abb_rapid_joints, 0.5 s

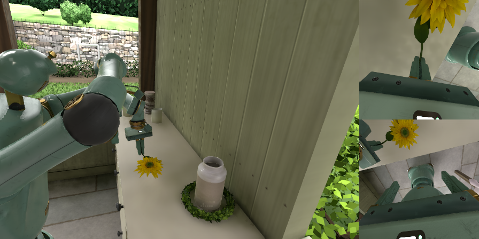R joints 141 21 -86 104 -95 120 -135, 409 -47 275, 0 0 -100, 0 -100 0, 110. L joints 120 34 -100 107 126 -93 16, 526 109 93, 8 -11 -99, -99 -12 -7, 3. Torso joints 180. Camera 391 -691 570, 34 87 -36, 94 -34 7
T_ROB_R: MoveAbsJ [141.4,21.4,-86.5,104.2,-94.7,119.7,-134.7], vmax, fine, tool0;
T_ROB_R: g_MoveTo 110.0;
T_ROB_L: MoveAbsJ [120.2,34.4,-99.5,106.9,125.6,-92.7,15.9], vmax, fine, tool0;
T_ROB_L: g_MoveTo 3.1;
Set_torso [180.4];

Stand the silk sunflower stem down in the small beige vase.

T_ROB_L: MoveAbsJ [116.1,38.4,-86.9,102.2,122.1,-76.2,12.4], vmax, fine, tool0;
T_ROB_L: g_MoveTo 0.0;
